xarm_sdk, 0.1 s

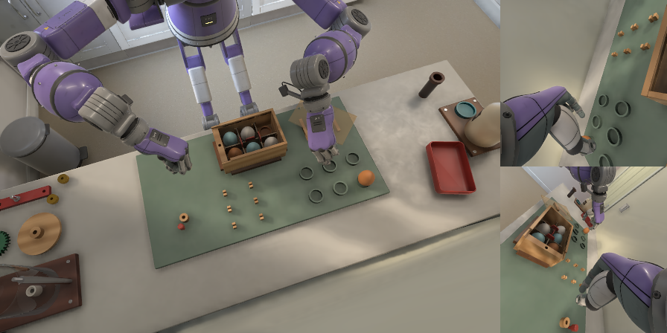R 566 -206 167, 29 -11 -95, 35 94 0, 0, tips 15 36 124, 16 57 126, 6 44 74, -10 40 66. L 621 182 124, 20 43 -88, -90 43 1, 30, tips 15 -15 124, 15 -78 126, 6 -44 74, -10 -40 66. Base. Camera 888 -88 825, -38 8 -92, 30 95 -4
right.set_servo_cartesian([565.6, -205.5, 167.2, -180.0, 18.3, 159.8])
right.set_gripper_position(0)
right.move_thumb(14.9, 36.4, 124.4)
right.move_index(16.0, 56.6, 125.9)
right.move_middle(6.1, 43.6, 74.5)
right.move_ring(-10.0, 40.3, 66.3)
left.set_servo_cartesian([620.5, 181.8, 123.9, 179.5, 28.5, -115.5])
left.set_gripper_position(268)
left.move_thumb(14.8, -15.5, 124.3)
left.move_index(15.4, -77.6, 125.7)
left.move_middle(6.1, -43.8, 74.2)
left.move_ring(-9.8, -40.4, 65.8)
base.move(0.0, 0.0, 0.0)

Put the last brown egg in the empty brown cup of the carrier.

right.set_servo_cartesian([565.5, -205.8, 167.3, -180.0, 18.3, 159.8])
right.move_thumb(15.2, 36.6, 124.4)
right.move_index(16.1, 56.5, 125.9)
right.move_middle(6.1, 43.7, 73.9)
right.move_ring(-10.0, 40.3, 66.4)
left.set_servo_cartesian([654.8, 223.2, 118.9, 180.0, 28.6, -108.7])
left.set_gripper_position(271)
left.move_thumb(14.9, -15.3, 124.3)
left.move_index(15.4, -77.7, 125.7)
left.move_middle(6.1, -44.0, 73.6)
left.move_ring(-9.9, -40.4, 65.9)
